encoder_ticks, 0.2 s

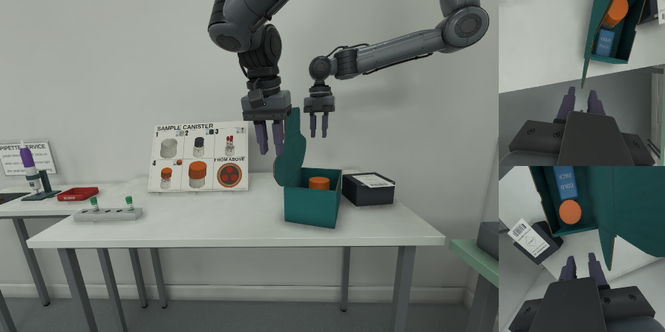R joints -14 4 -23 99 -2 -85 -80, 314 -110 219, 0 3 -100, 96 27 0, 26. L joints -15 29 -11 105 -68 -52 12, 279 220 231, 6 -22 -97, -96 -27 0, 26. Torso joints 763. Base. Camera -29 652 330, 64 -73 -25, -76 -65 -6
1894,2098,1787,3178,2025,1084,1134,26,1874,2375,1925,3243,1277,1453,2185,26,763,0,0,2048

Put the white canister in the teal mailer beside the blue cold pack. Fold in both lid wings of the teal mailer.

1937,2063,1860,3157,1992,1051,1091,26,1874,2375,1925,3243,1276,1452,2186,26,763,0,0,2048
